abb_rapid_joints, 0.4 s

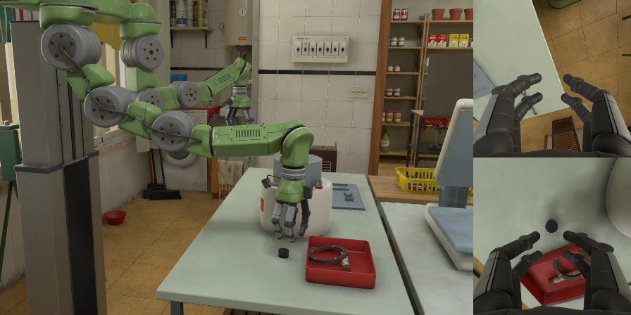R joints -9 32 26 37 39 -116 -21, 633 -111 72, 0 0 -100, 37 93 0, 35, tips 18 -26 147, 18 25 146, -18 26 146, -18 -25 146. L joints 57 1 84 29 117 151 40, 334 592 231, 0 0 -100, -94 34 0, 33, tips 18 24 147, 18 -25 147, -18 -24 147, -18 24 146. Torso joints 752. Base. Camera 728 -1175 503, -22 95 -21, 97 23 1
T_ROB_R: MoveAbsJ [-8.8,31.8,26.0,36.8,38.8,-116.1,-20.9], vmax, fine, tool0;
T_ROB_R: g_MoveTo 35.5;
T_ROB_R: Set_thumb [18.3,-26.1,146.6];
T_ROB_R: Set_index [18.4,25.4,146.3];
T_ROB_R: Set_middle [-18.4,25.6,146.3];
T_ROB_R: Set_ring [-18.4,-25.4,146.5];
T_ROB_L: MoveAbsJ [57.4,1.0,84.3,28.7,117.2,151.2,39.9], vmax, fine, tool0;
T_ROB_L: g_MoveTo 33.0;
T_ROB_L: Set_thumb [18.4,24.4,146.7];
T_ROB_L: Set_index [18.4,-24.6,146.6];
T_ROB_L: Set_middle [-18.4,-24.0,146.8];
T_ROB_L: Set_ring [-18.4,23.7,146.2];
Set_torso [752.3];
Set_base [0.0,0.0,0.0];

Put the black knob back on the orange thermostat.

T_ROB_R: MoveAbsJ [-8.7,34.2,20.1,35.1,34.9,-108.0,-25.1], vmax, fine, tool0;
T_ROB_R: g_MoveTo 38.3;
T_ROB_R: Set_thumb [18.3,-27.2,146.6];
T_ROB_R: Set_index [18.4,27.3,146.3];
T_ROB_R: Set_middle [-18.4,27.5,146.3];
T_ROB_R: Set_ring [-18.4,-27.3,146.5];
T_ROB_L: g_MoveTo 33.5;
T_ROB_L: Set_thumb [18.4,24.9,146.8];
T_ROB_L: Set_index [18.4,-24.0,146.7];
T_ROB_L: Set_middle [-18.4,-23.6,146.3];
T_ROB_L: Set_ring [-18.4,24.0,146.2];
Set_base [0.1,-0.1,0.0];
